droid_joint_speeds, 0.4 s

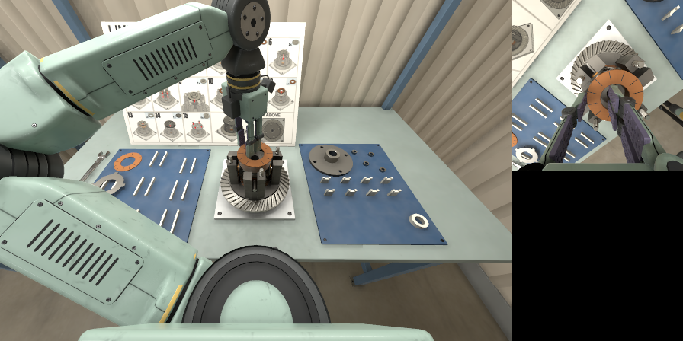R joints -73 115 61 118 54 101 -10, 573 24 164, 0 0 -100, -71 -71 0, 35. Torso joints 590. Base. Head 0 50. Camera 233 0 459, 64 0 -77, 0 -100 0

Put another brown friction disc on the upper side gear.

[0.00, -0.04, 0.06, 0.07, 0.06, -0.06, -0.02, 0.75, 0.000, 0.000, 0.000, 0.000, 0.00, 0.00]
